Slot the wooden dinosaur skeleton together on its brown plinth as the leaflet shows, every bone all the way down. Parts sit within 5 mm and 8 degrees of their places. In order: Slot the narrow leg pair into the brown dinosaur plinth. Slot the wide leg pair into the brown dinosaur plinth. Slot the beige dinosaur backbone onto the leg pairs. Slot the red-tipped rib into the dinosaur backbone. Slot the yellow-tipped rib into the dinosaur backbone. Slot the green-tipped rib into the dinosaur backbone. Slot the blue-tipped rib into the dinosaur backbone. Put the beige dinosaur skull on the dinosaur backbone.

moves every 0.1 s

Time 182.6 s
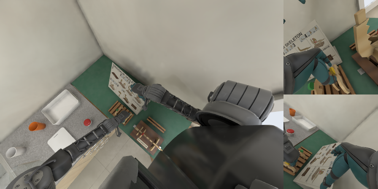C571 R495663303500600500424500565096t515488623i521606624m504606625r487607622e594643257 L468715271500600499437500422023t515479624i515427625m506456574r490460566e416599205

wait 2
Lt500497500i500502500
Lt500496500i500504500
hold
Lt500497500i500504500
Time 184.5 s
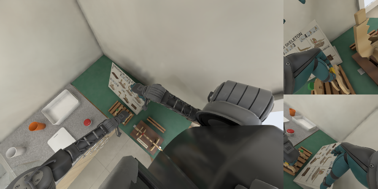C571 R494663303500600500424500565096t515488623i521606624m504606625r487607622e594643257 L468715271500600499437500422009t515471625i516438625m506456570r490460561e416600205

Lm500500497r500500497
L500495500
L500488500m500500497r500499498
L500476500
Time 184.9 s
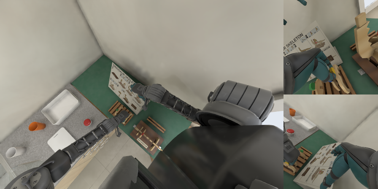C571 R495663303500600500424500565096t515488623i521606624m504606625r487607622e594643257 L468714271500600500437500422009t515471625i516438625m506456567r490459559e415598204

L500466500
L499457499t500493498m500500499r500499499
L500451497
L503449493
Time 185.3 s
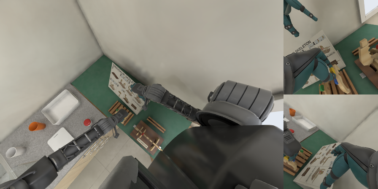C571 R495663303500600500424500565096t515488623i521606624m504606625r487607622e594643257 L468695270500600500437500422009t515471624i516438625m506456565r490458557e409588199

L506449491
L512451489
L518453488
L525458485
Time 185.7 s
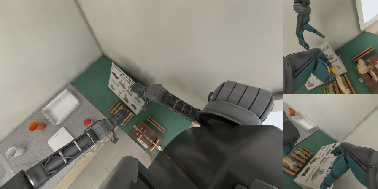C571 R495663303500600500424500565096t515488623i521606624m504606625r487607622e594643257 L473674266500600500437500422009t515471624i516438625m506456565r490458557e405577192

L531463483501501500500
L537472480
L540482477e501514498
L539495474e505524501
